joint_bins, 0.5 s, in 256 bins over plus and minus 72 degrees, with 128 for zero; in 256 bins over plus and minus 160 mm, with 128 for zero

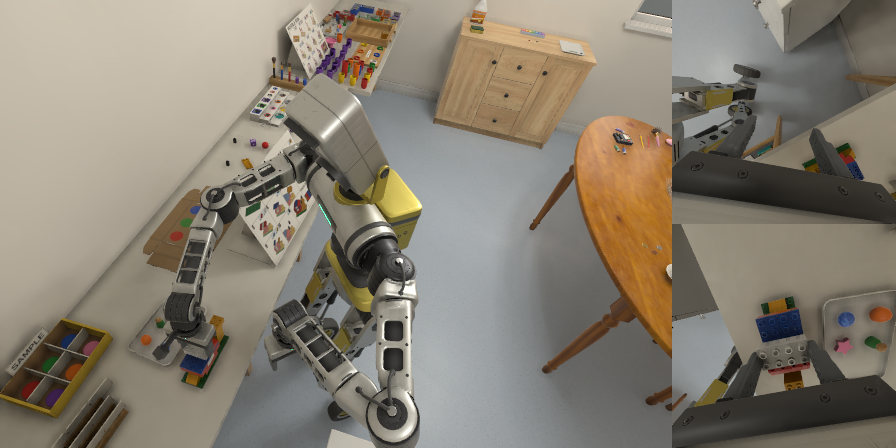R joints 79 -6 -95 56 -97 81 13, 486 70 887, 0 0 -100, 76 -65 -1, 62. L joints 96 64 -110 141 81 -79 -9, 279 210 947, 0 0 -100, 100 7 0, 74. Torso joints 450. Base. Camera 421 579 1892, -34 -58 -74, -91 41 10

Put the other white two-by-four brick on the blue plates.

125 127 127 125 127 125 127 122 128 128 128 128 128 128 128 173 128 128 128 128
